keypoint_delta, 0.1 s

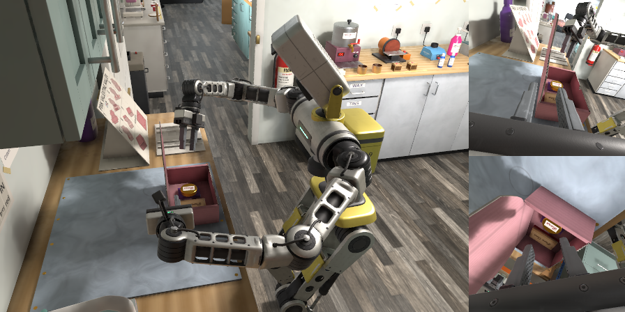R -158 699 1130, -7 80 -59, 59 51 62, 40. L -171 658 787, -19 21 96, 98 0 20, 30. Base. Camera 842, 0 55 84, 100 -1 0

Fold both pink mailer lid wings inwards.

R501507539474471486489469450 L500500500 B500500500
